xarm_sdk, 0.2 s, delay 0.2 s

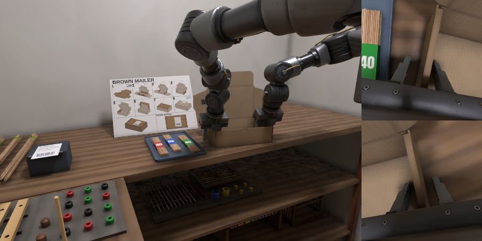R 623 -90 27, 43 -13 -89, -27 -96 1, 45. L 681 145 27, 43 -12 -89, -27 -96 0, 45. Base. Camera -121 651 362, 88 -40 -26, -43 -90 -4
right.set_servo_cartesian([623.4, -90.5, 27.1, 179.6, -26.6, -15.7])
right.set_gripper_position(348)
left.set_servo_cartesian([680.8, 144.7, 26.6, 179.8, -26.6, -15.4])
left.set_gripper_position(348)
base.move(0.0, 0.0, 0.0)

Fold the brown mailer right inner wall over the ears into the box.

right.set_servo_cartesian([621.7, -93.9, 93.2, 180.4, -27.1, -16.5])
left.set_servo_cartesian([678.4, 146.9, 87.2, 179.8, -26.6, -15.4])
